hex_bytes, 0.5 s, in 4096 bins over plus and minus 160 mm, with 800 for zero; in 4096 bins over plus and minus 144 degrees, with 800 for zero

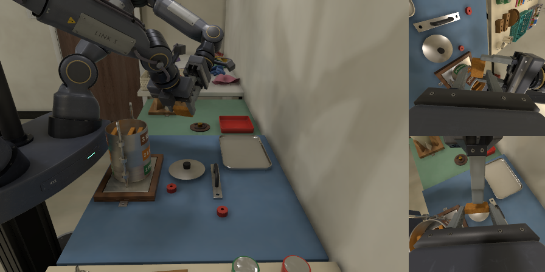R -62 266 702, 21 80 57, 94 0 -34, 56. L -44 253 738, -31 69 -65, -22 -72 -66, 43. Base. Camera 502, 1 45 89, 100 -1 0

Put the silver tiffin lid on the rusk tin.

68949772274471E99281E8195AEA1C8F68178029C9800800800
